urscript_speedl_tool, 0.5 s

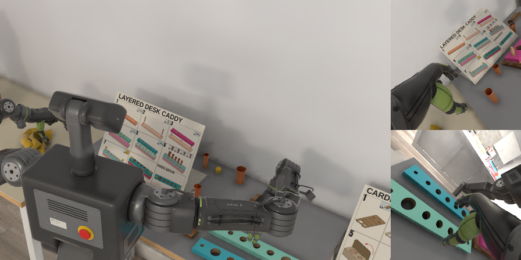R 267 1206 1185, -18 98 3, -54 -7 -84, 88, tips 15 -5 124, 24 98 126, 6 98 126, -10 40 66, -21 40 59. L -478 1117 1576, 32 94 16, -78 35 -52, 70, tips 15 -5 124, 24 -89 125, 6 -90 125, -10 -40 66, -21 -39 59. Base. Camera 1300, 3 57 82, 100 -4 0

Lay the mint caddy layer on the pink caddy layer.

speedl(in_tool([0.013, -0.004, 0.042, 0.00, 0.00, 0.00]), a=5) # right
rq_move(22) # right
set_thumb([0.000, 0.000, 0.000]) # right
set_index([0.000, 0.000, 0.000]) # right
set_middle([0.000, 0.000, 0.000]) # right
set_ring([0.000, 0.000, 0.000]) # right
set_little([0.000, 0.000, 0.000]) # right
speedl(in_tool([0.000, 0.000, 0.000, 0.00, 0.00, 0.00]), a=5) # left
rq_move(69) # left
set_thumb([0.000, 0.000, 0.000]) # left
set_index([0.000, 0.000, 0.000]) # left
set_middle([0.000, 0.000, 0.000]) # left
set_ring([0.000, 0.000, 0.000]) # left
set_little([0.000, 0.000, 0.000]) # left
set_base([0.000, 0.000, 0.000])
